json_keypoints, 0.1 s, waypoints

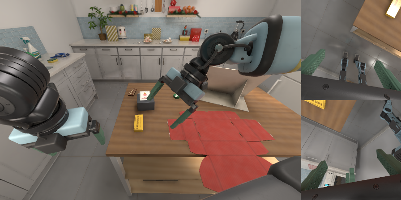R 391 -123 304, -1 60 -80, -89 -37 -27, 110. L 355 122 269, 17 0 -99, -1 -100 0, 110. Base. Head -15 38. Camera 152 -22 545, 76 -20 -61, -26 -97 0
{"right": {"points": [392.0, -195.2, 400.1, 449.1, -99.2, 321.7, 333.4, -146.9, 286.7]}, "left": {"points": [334.8, 122.7, 387.5, 354.8, 57.2, 269.5, 355.7, 187.2, 269.1]}, "base": [0.0, 0.0, 0.000], "head": [-0.261, 0.662]}

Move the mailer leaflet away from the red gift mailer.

{"right": {"points": [391.2, -199.7, 393.6, 451.5, -129.9, 293.1, 351.1, -207.0, 263.4]}, "left": {"points": [335.2, 122.9, 389.0, 354.7, 57.3, 271.0, 355.7, 187.3, 270.5]}, "head": [-0.265, 0.663]}
